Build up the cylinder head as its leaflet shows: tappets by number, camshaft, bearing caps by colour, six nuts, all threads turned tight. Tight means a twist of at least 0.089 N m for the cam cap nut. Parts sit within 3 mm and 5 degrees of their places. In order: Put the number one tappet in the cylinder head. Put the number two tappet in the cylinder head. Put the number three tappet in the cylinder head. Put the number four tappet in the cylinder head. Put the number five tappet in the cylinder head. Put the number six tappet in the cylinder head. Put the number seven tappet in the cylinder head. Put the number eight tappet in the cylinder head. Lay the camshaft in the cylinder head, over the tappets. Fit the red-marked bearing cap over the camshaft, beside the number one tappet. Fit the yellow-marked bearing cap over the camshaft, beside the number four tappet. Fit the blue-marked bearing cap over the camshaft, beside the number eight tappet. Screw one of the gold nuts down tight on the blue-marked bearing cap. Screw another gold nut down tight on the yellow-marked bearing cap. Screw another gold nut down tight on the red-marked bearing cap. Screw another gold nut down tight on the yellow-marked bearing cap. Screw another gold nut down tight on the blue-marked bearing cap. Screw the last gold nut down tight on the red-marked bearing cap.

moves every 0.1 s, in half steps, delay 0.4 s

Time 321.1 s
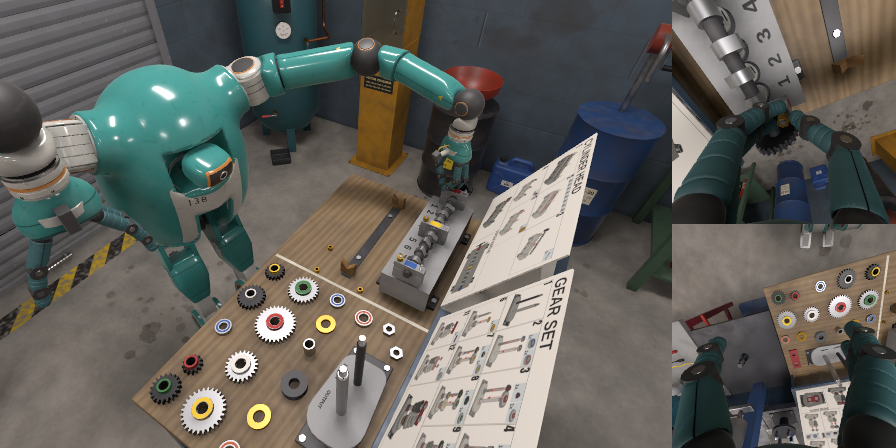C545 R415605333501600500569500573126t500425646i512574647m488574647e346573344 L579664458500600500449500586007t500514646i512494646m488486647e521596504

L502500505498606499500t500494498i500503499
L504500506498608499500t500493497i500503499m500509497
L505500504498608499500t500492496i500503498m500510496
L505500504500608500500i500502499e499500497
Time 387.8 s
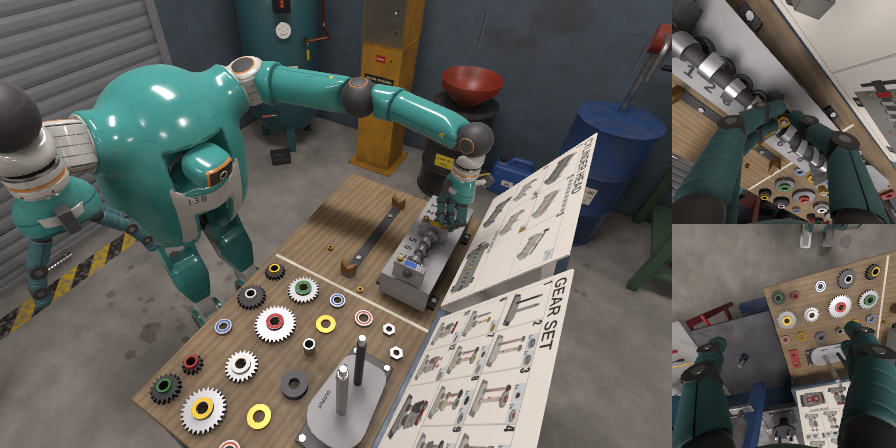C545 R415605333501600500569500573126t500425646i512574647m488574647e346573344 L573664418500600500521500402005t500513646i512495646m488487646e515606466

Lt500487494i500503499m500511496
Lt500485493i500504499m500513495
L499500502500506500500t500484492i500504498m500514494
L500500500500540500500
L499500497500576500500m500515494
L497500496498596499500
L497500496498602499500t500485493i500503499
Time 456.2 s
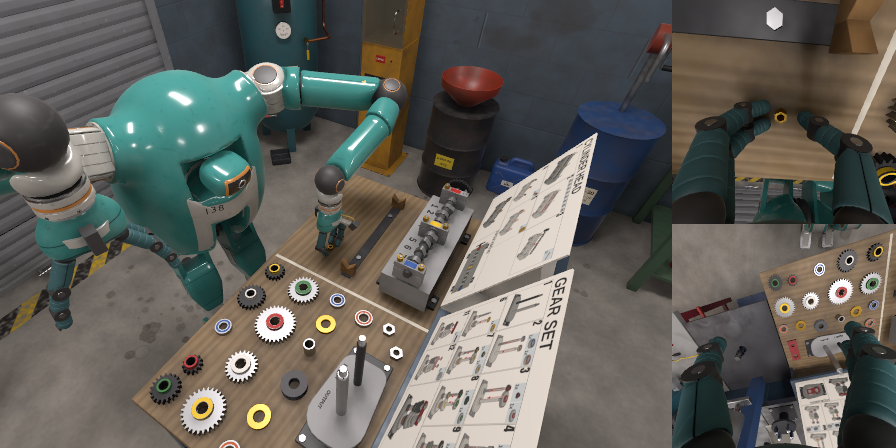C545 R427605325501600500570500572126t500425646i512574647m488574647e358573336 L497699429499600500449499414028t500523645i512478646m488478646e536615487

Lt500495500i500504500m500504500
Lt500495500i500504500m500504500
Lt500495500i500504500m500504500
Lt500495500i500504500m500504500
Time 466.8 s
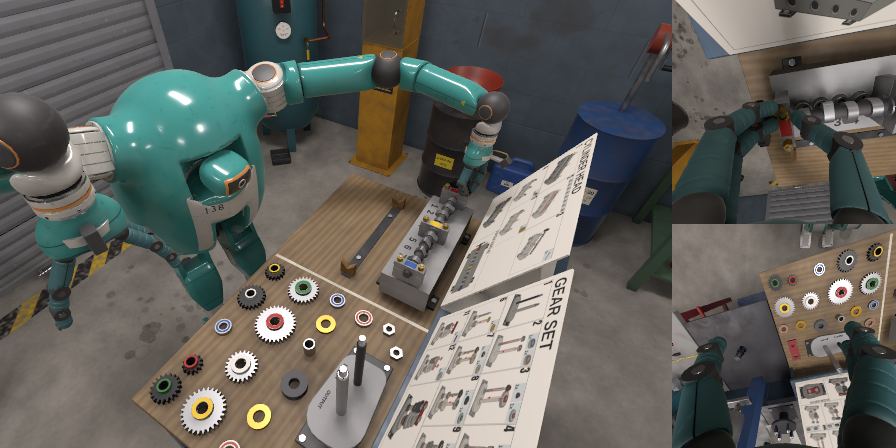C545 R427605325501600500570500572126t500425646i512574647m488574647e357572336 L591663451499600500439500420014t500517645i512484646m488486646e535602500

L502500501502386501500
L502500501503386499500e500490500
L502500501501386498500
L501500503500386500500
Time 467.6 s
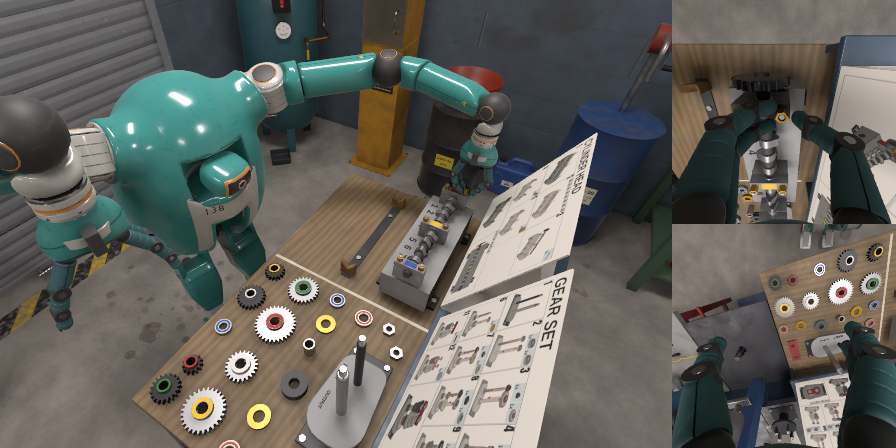C545 R427605325501600500570500572126t500425646i512574647m488574647e358573336 L592663451500600500588500453016t500517645i512484647m488484646e535601500

L498500504502386501500
L496500503502386501500
L497502501502386501500
L497502501502386501500e498490499
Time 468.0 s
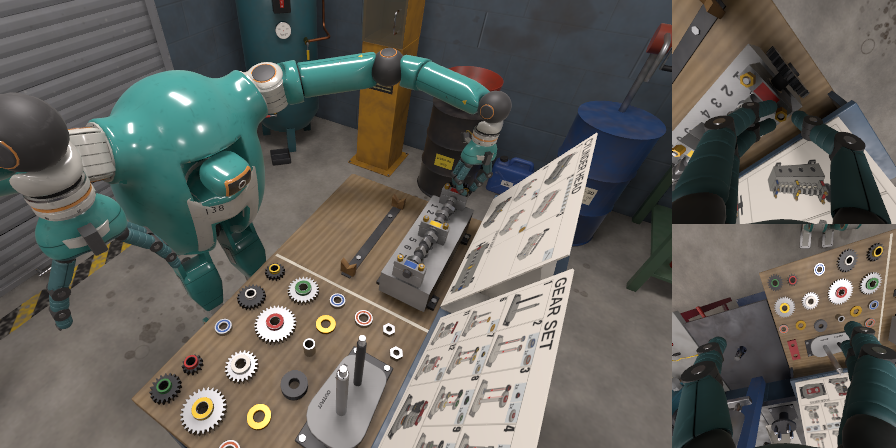C545 R427605325501600500570499572126t500425646i512574647m488574647e358573336 L592663452500600500593500536016t500517645i512484647m488484646e535601500

L498502499502386501500
L498502499500394500500
L497504501500434500500
L499500502500476500500
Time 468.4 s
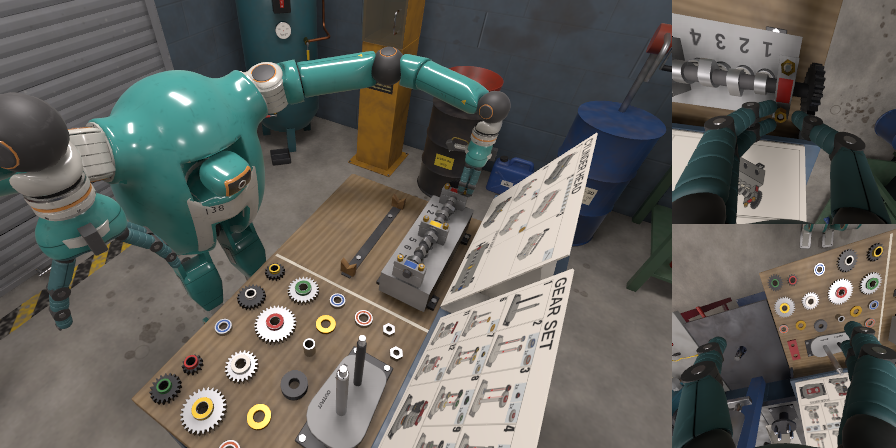C545 R427605325501600500570500572126t500425646i512574647m488574647e358573336 L592663452500600500534500594016t500517645i512484647m488484646e535600501

hold
hold
L500500500500484500500t500496500i500505500m500504500
L500500500502468501500
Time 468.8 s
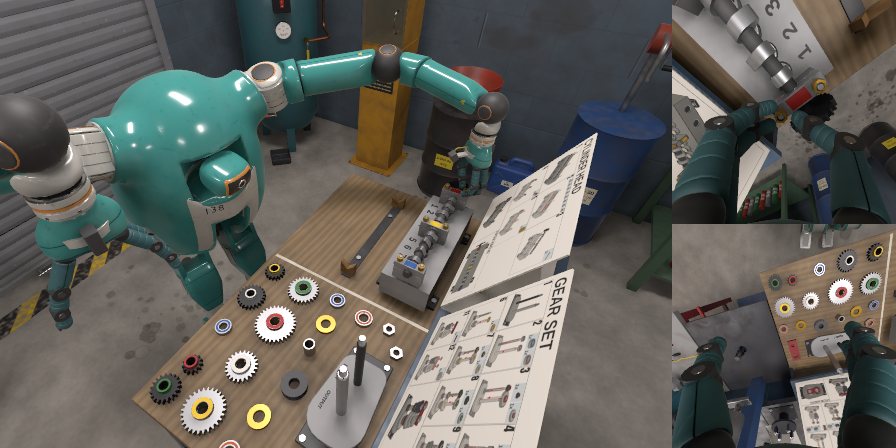C545 R427605325501600500570500572126t500425646i512574647m488574647e358573336 L591664452500600500473500596016t500517645i512484647m488484646e535599501

L500500500502466501500t500496500i500506500m500505500
L500500500500474500500t500495500i500506500m500505500
Li500500499m500505500
L499500502500508500500t500501500i500499499m500505500
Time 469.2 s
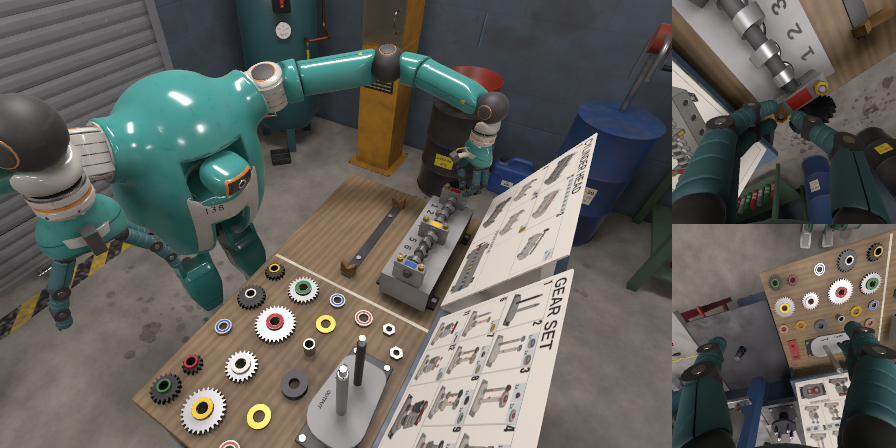C545 R427605325501600500570500572126t500425646i512574647m488574647e358573336 L591664452500600500464500593012t500515645i512486647m488485646e535599501

L502502501500552500500t500501500m500505500
L504502502498596499500t500498499i500503499m500501499
L502500501498616499500t500493498i500506498m500503498
L502500501498618499500t500490496i500509497m500504497
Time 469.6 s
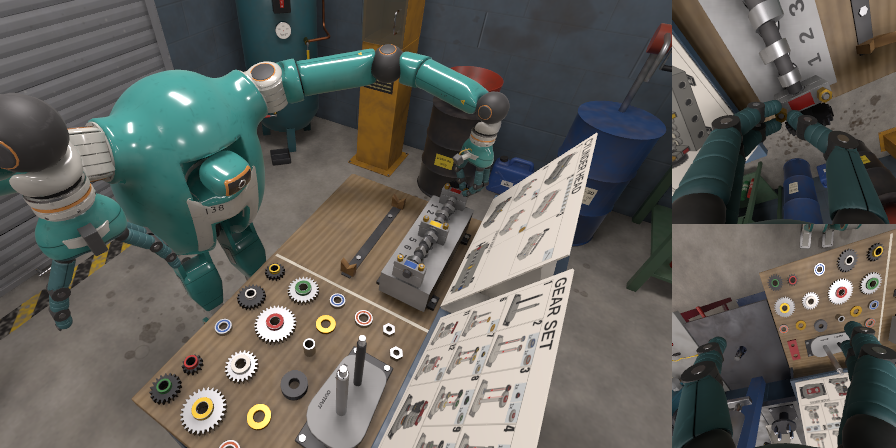C545 R427605325501600500570500572126t500425646i512574647m488574647e358573336 L591664452500600500452500588005t500511646i512489647m488491647e535599501

L503500499500618500500i500510497m500505498
L501500498500620500500m500505498
L501500498498618499500
L501500498498618499500e498498499
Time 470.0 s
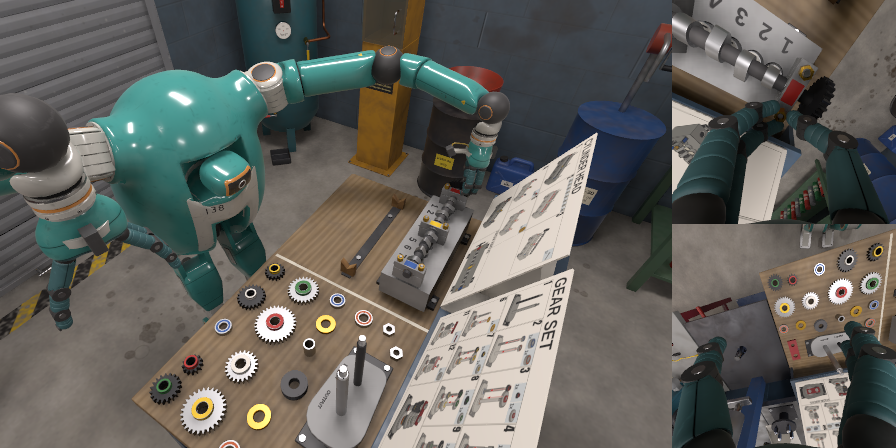C545 R427605325501600500570500572126t500425646i512574647m488574647e358573336 L592664453500600500520500598003t500510645i512488647m488493646e535600501

L500500500498620499500m500503499
L500500500498618499500
L500500500498618499500
L499500502499618497500
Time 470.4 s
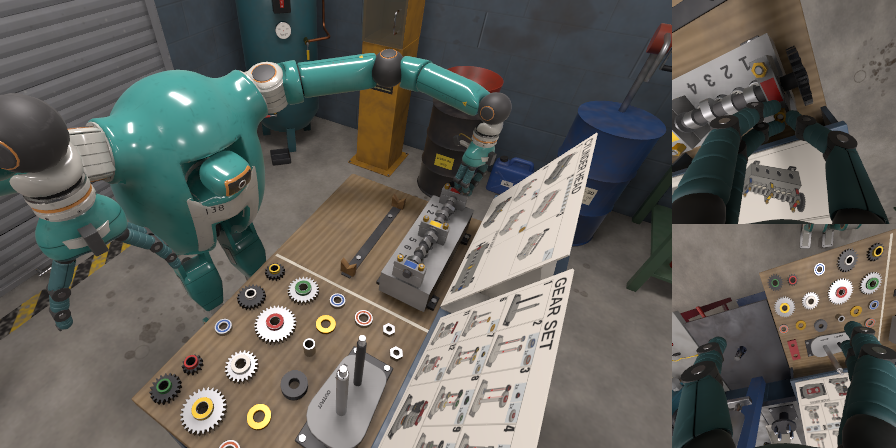C545 R427605325501600500570500572126t500425646i512574647m488574647e357573336 L592664452500600500589500546002t500510645i512488647m488494645e535601500

L499500502499618497500
L499500502500618500500
L499500502500618500500
L500500504498618499500
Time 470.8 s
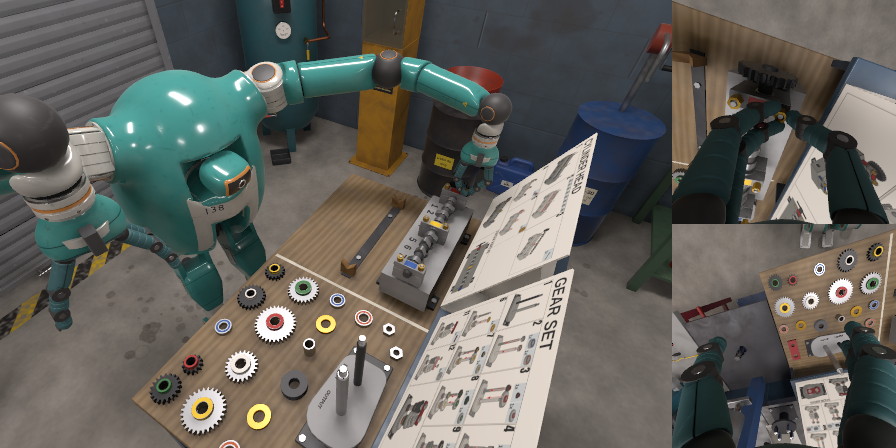C545 R427605325501600500570499572126t500425646i512574647m488574647e357573336 L592664451499600500591500459002t500510645i512489647m488494646e535602499

L500500504498620499500
L500500504499620497500e500494504
L500500504498618499500
L502500505498618499500
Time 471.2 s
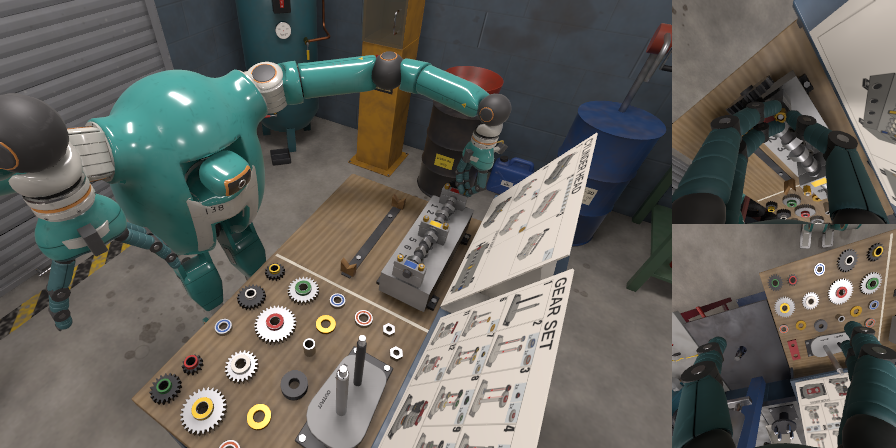C545 R427605325501600500570499572126t500425646i512574647m488574647e357573336 L591664451499600500525500403002t500510645i512489647m488494646e536603499

L503500504498618499500
L503500504498618499500
L503500504498618499500m500501500
L503500504498618499500
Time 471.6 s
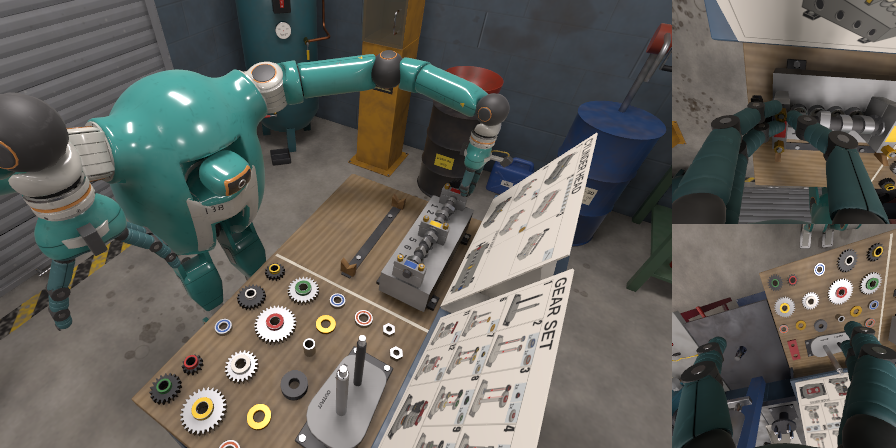C545 R427605325501600500570499572126t500425646i512574647m488574647e357572336 L591664451499600500440500420002t500511645i512490647m488495646e535602500

L503500504498618499500
L503500504498610499500
L502500501498570499500
L502500501500524500500
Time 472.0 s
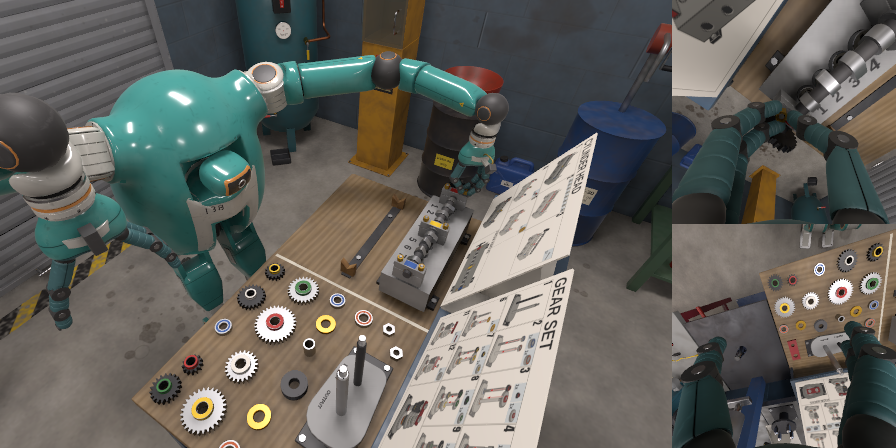C545 R427605325501600500570499572126t500425646i512574647m488574647e357572336 L591664452500600500400500497002t500511645i512490647m488495646e535603501

Lt500492497i500507497m500500499
Lt500494498i500506497m500499500
L500500500500492500500t500495498i500505498
L501500498500452500500t500498499i500502499m500501500
